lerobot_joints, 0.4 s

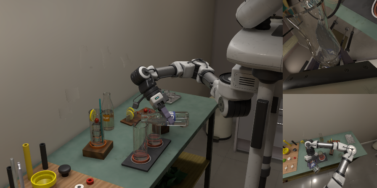R joints 53 92 -79 126 -39 101 42, 470 90 1038, -66 11 -74, 44 -74 -50, 58. Torso joints 649. Base. Camera -40 1275 1701, 44 -81 -39, -88 -47 -1
{"j1.pos": 52.9, "j2.pos": 92.1, "j3.pos": -78.7, "j4.pos": 125.8, "j5.pos": -39.0, "j6.pos": 100.6, "j7.pos": 41.7, "grip.pos": 52, "t1.pos": 649.2, "forward.pos": 0.0, "left.pos": 0.0, "turn_left.pos": 0.0}

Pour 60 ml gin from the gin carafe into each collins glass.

{"j1.pos": 51.5, "j2.pos": 92.9, "j3.pos": -79.4, "j4.pos": 123.8, "j5.pos": -36.0, "j6.pos": 102.2, "j7.pos": 42.9, "grip.pos": 44, "t1.pos": 649.3, "forward.pos": 0.0, "left.pos": 0.0, "turn_left.pos": 0.0}
